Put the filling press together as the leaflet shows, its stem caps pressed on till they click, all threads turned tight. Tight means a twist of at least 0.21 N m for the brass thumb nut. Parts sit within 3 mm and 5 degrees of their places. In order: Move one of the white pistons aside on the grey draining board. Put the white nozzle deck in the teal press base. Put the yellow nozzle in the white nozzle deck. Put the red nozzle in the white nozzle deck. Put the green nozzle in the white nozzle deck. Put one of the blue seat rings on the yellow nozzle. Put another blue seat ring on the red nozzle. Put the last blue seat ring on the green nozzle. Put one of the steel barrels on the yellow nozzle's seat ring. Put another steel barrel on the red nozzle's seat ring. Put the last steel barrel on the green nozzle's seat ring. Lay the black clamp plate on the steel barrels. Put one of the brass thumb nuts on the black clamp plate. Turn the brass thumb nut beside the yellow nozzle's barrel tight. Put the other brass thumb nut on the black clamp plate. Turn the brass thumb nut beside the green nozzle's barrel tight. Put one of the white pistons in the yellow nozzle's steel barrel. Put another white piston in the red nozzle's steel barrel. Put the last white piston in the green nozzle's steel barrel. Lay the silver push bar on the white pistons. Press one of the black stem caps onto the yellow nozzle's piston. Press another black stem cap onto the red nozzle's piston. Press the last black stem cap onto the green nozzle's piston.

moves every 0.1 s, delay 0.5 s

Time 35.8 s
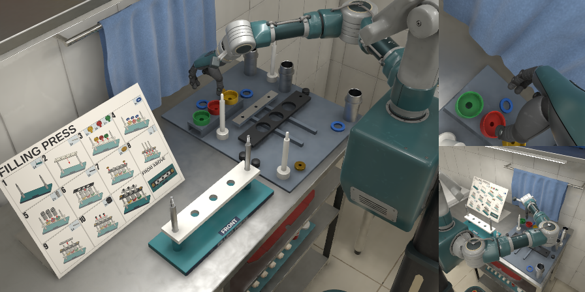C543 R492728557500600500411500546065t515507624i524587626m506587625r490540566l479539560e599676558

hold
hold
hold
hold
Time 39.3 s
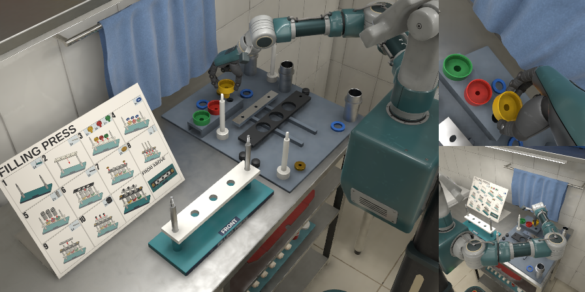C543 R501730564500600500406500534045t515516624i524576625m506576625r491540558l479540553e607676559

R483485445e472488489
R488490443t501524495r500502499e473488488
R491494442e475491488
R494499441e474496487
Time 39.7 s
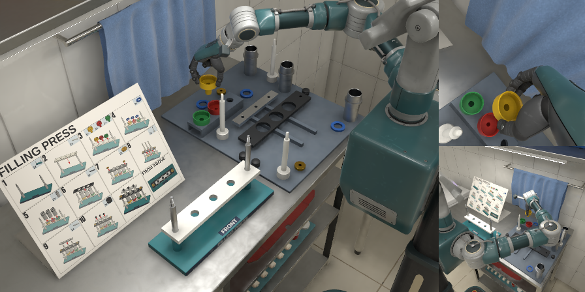C543 R488717549500600500406500534045t515516624i524576625m506576625r490541557l478541551e594670556

R495501441e473495485
R497504441
R499506441
R500508441
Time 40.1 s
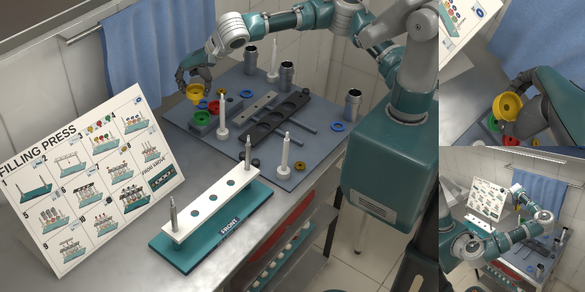C543 R481711527500600500406500534045t515516624i523576625m506576625r490542556l478542551e582665552

R501509442
R502511442e470499474
R503512442
R503512442
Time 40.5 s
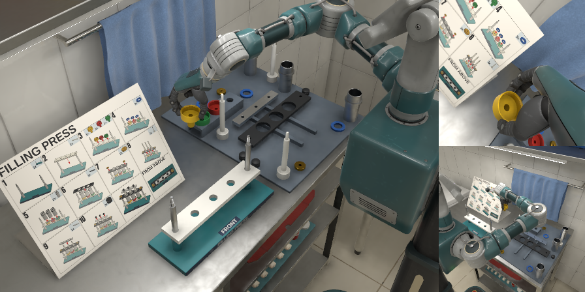C543 R480711503500600500406500534045t515516624i523576625m506576625r490543556l478542550e570662545

R503512443
R503513444e471517465
R503513447500500501500e474522466
R502510458e480515470
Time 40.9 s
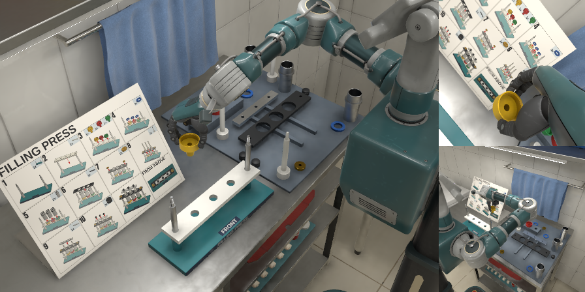C543 R481715479500600500406501534045t515516624i523576625m506576625r490543556l478542550e558662535

R502507471
R502505485
hold
hold
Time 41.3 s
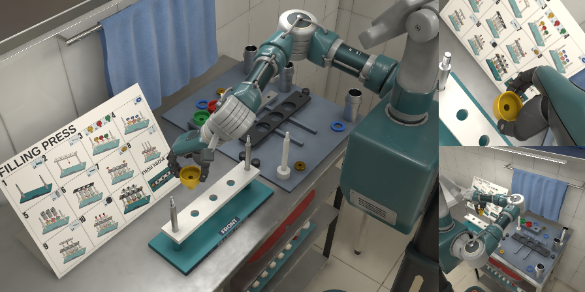C543 R483721452501600499406501534045t515516624i523576625m506576625r490543556l478542550e542668517

R501499500
Rt500524495
hold
hold
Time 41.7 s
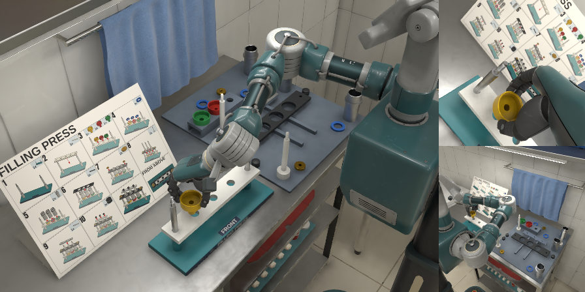C543 R483724442500600500406500534045t515516624i523576625m506576625r490543556l478542550e539670511

R502500500
R502500500501500500500
hold
hold
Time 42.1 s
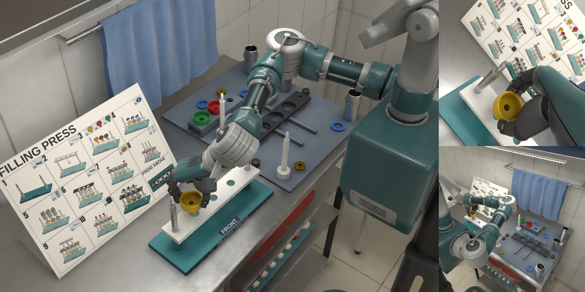C543 R483724442500600499406500534045t515516624i523576625m506576625r490543556l478542550e539670511

hold
R502501500
R503503501
R504504501
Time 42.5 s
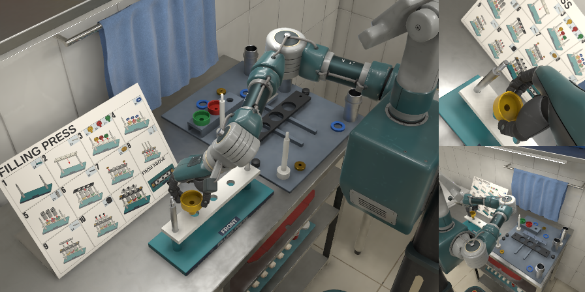C543 R483724442500600500406500534045t514516624i523576625m506576626r490543556l478542550e539670511

R504504500
R503504500
R502505500e500510501
R501506500e500517502
R501506500e500517501
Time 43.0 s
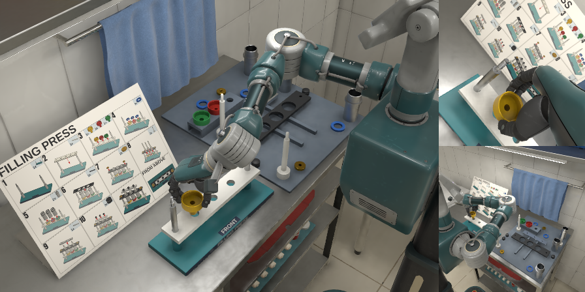C543 R484725442500600500406500534045t514516624i523576625m506576626r490543556l478542550e539670511

R500505500
R501506499
R501505499
R501506499t503524495
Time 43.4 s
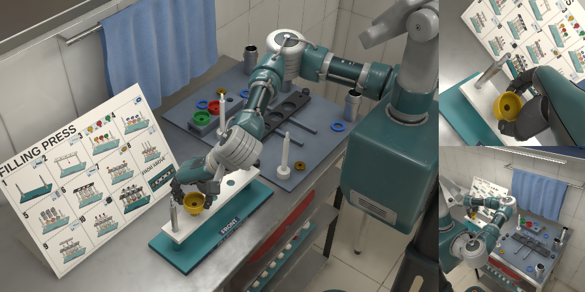C543 R485727443500600500406500534045t514516624i523576625m506576626r490543556l478542550e539672512

R501505499
R501505499
R501505500
R501506500e501511501
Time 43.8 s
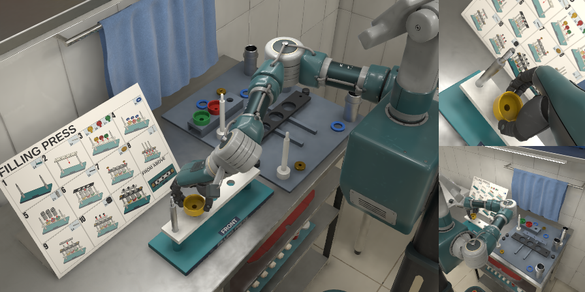C543 R485729443500600500406500534045t514516624i523576625m506576626r490543556l478542550e539677512

R501506500e501516500
R501505499e501515500
R500503499
hold
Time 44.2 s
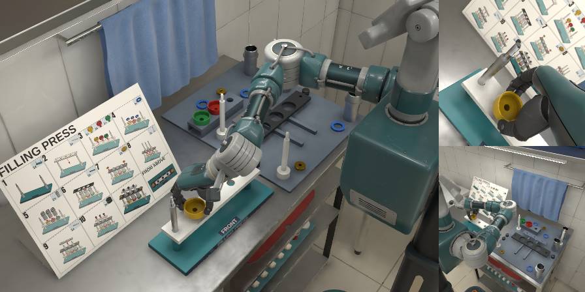C543 R485732443500600500406500534045t515516624i523576625m506576626r490543556l478542550e539679512

R501500499
hold
hold
hold
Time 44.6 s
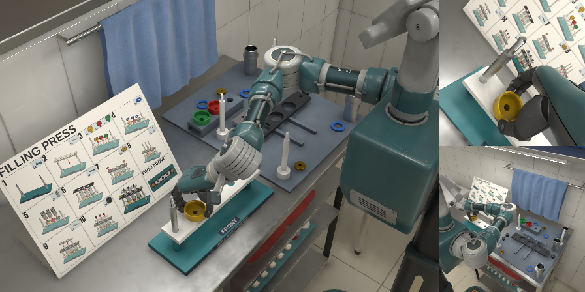C543 R485734443500600500406500534045t515516624i523576625m506576626r490543556l478542550e540683512

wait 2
Rt501516498i499492499m500491498
Rt500504500i500498500m500498500
Rt500499500i500501500m500501500
R501500499t500499500i500501500m500501500
Rt500498500i500502500m500502500
Rt500498500i500502500m500502500
Rt500494500i500507500m500507500r500499502l500499501
Ri500507500r500496503l501498505
Rr500498506l500499504
Rr500499504l501498504
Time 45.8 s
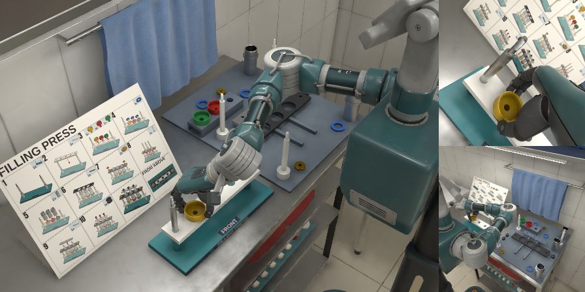C543 R485734443500600500406500534049t515514625i523578626m506578626r490543556l478542550e540684512

Rr500500503l500499504
Rr500500502l501499504
R501497500r500500502l500500503
R501489501r500500502
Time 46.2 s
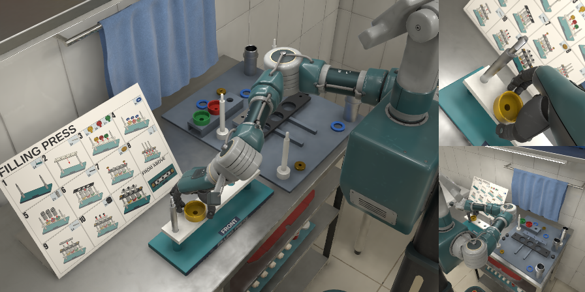C543 R485734442500600500406500534061t515509625i523585626m506585626r490540558l478540553e539684512

R501483504t500499500i500501500m501501500r500500502
R503484514r500500502
R506487527r500500502
R508488541500502500500
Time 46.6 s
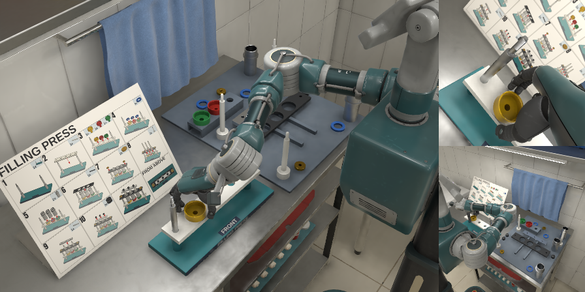C543 R485734442500600500406500534063t515508625i524585626m506585626r490540563l479539559e540683512

R509488549500503499500e526492538
R508489552500503499500e530491539
R507489553500504500500
R507488553500505500500
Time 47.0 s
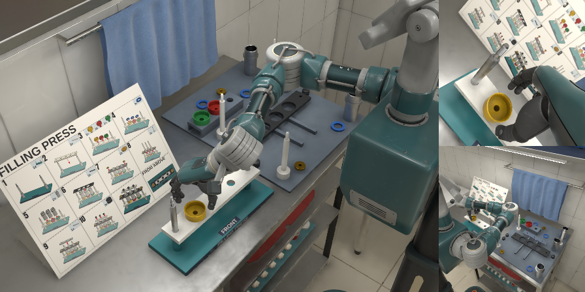C543 R486727449499600500406499534064t515507625i524586626m507586626r490540565l478539559e542681517

R506486552500505500500
R506486552500505500500
R507487552500505500500e534492524
R508487552500506500500
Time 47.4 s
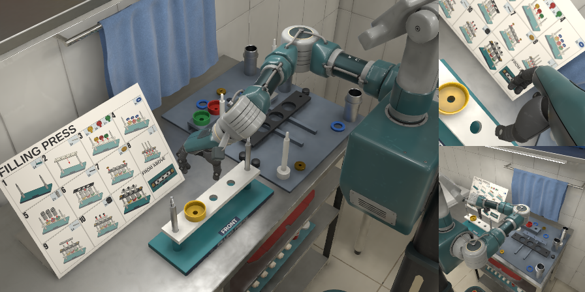C543 R488723470500600500408500539064t515507625i524586626m507586626r490540566l478539559e554678533

R509487551500506499500
R511489551501506499500
R513491551501506500500
R514494552500505500500
